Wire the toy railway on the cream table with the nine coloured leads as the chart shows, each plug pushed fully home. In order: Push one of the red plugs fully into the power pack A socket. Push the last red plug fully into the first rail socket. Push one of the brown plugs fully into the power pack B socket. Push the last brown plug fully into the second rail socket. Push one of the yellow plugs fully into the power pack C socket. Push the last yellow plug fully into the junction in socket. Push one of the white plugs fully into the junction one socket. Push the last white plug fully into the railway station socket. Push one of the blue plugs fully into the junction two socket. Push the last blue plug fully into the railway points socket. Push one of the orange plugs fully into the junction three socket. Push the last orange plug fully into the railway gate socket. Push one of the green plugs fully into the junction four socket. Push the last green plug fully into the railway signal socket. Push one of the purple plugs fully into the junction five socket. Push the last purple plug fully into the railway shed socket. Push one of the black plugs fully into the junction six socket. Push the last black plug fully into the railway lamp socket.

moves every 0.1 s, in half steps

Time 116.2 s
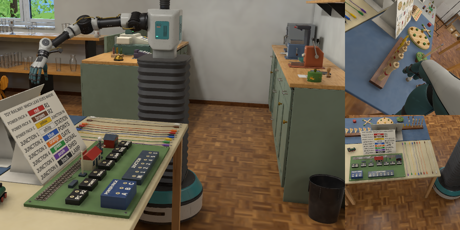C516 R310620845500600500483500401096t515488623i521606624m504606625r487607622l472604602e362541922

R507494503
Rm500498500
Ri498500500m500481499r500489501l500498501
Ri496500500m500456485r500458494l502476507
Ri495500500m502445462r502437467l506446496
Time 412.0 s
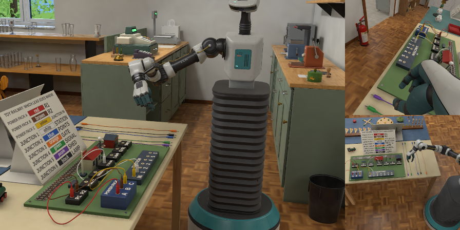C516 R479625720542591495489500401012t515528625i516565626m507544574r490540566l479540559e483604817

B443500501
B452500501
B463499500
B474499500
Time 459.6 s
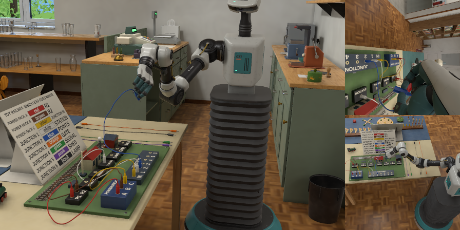C516 R465599654445580475546504411001t518535606i519556608m506546562r489543556l478542551e503612738

B508500500
B516500500
B525500500
B532500500
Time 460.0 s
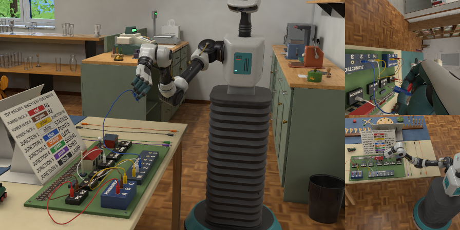C516 R464599648445579474546503411001t518535606i519556608m506546562r489543556l478542551e502612733

B539500500
B543501500
B547501500
B548500500
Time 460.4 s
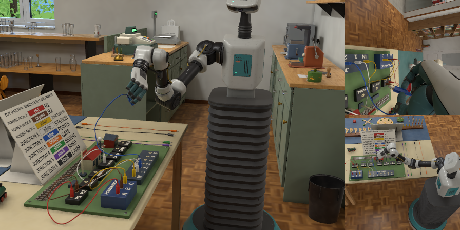C516 R461599629445580475546504411001t518535606i519556608m506546562r489543556l478542551e499612716

B548500500
B546500500
B543500500
B538500501
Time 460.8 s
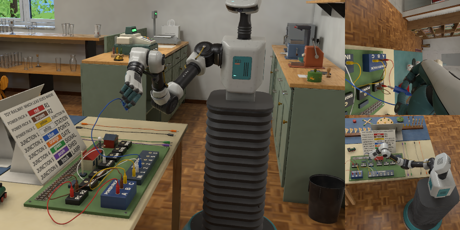C516 R457599611445580475546504411001t518535606i519556608m506546562r489543556l478542551e495612697

B531501500
B523501500
B515500500
hold
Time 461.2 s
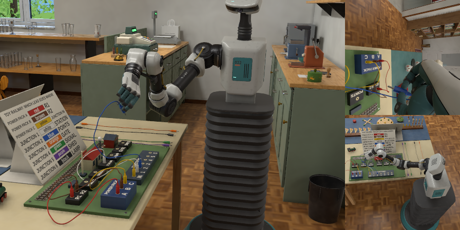C516 R456599602445580475546504411001t518535606i519556608m506546562r489543556l478542551e493612688

hold
hold
hold
hold
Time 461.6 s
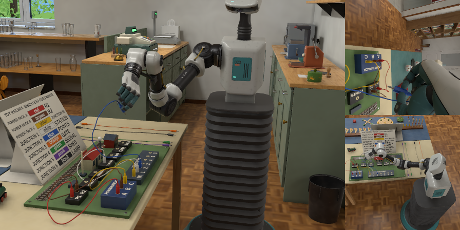C516 R456599603445580474546503411001t518535606i519556608m506546562r489543556l478542551e493612687

hold
hold
hold
hold
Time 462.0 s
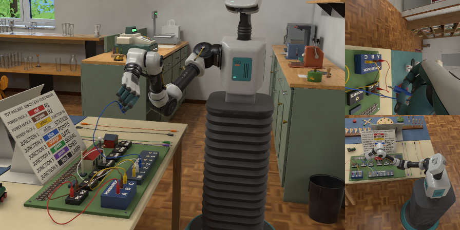C516 R456599603445580475546504411001t518535606i519556608m506546562r489543556l478542551e493612687

R496506483498500506500
R487518461493502512500
R479530438488502519500t502508496m500500501
R473536425487502523500t502510495i502491495
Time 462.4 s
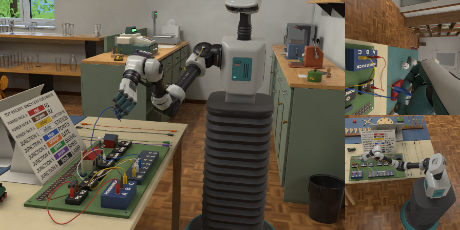C516 R452604593438573471545503411001t518535606i519556608m506546562r489543556l478542551e497613684

R470540418484502526500t502512494i502490494
R467542414483504528500t502513493i503488493
R464546415482504530500t502515492i503487492
R462550421482504530500t502516491i503485491
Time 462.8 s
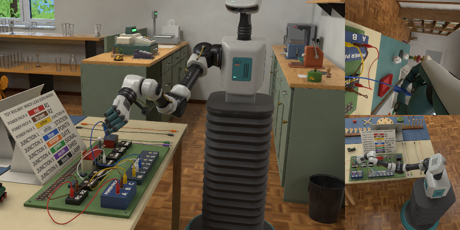C516 R444613576426558466542501409000t519536606i519556608m506546563r489543556l478542551e505611678

R458566443484502526500
R453576473487502523500i503485490
R449582510
R451580539495500509500
